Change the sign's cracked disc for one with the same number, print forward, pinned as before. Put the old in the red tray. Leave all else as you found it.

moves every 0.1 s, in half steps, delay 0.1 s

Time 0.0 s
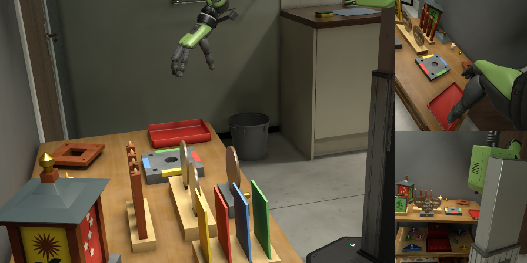C521 R494591630500600500416500445096t515488623i521606624m504606625r487607622e530480677

hold
B500500503
B500500509
B500500519
B500500530
R501500496 B500500539
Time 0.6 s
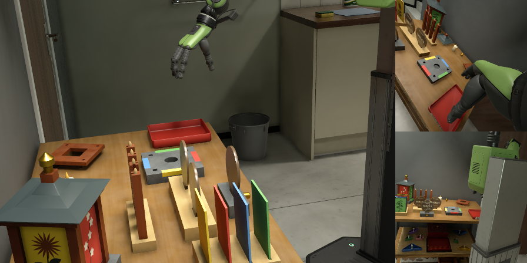C521 R494591625500600500418500442096t515488623i521606624m504606625r487607622e529480674

B500500547
B500500555
B500500563
R500498497 B500500569
B500500573
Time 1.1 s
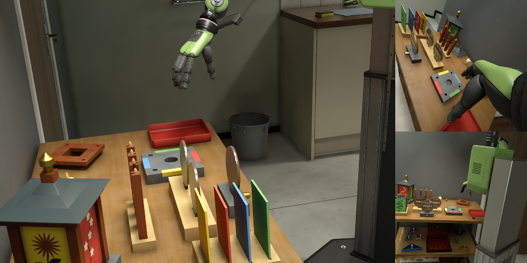C521 R496591595500600500431500428096t515488623i521606624m504606625r487607622e522480652

B500500577
B500500581
B500500584
B500500584
B500500583
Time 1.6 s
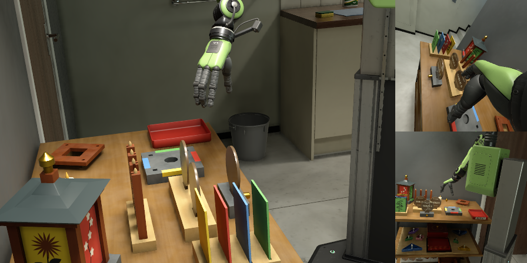C521 R511591554500600500455500411096t515488623i521606624m504606625r487607622e519480616

B500500583
B500500580
B500500576
B500500571
B500500566
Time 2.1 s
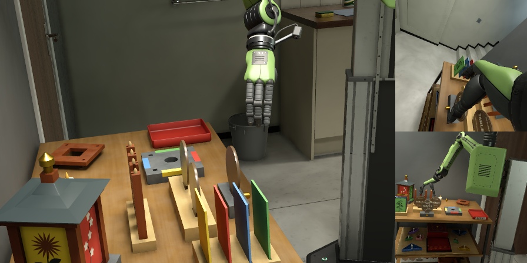C521 R540591516500600500485500401096t515488623i521606624m504606625r487607622e529480574

R500500502 B500500559
B500500551
B500500542
B500500533
R498500502 B500500524
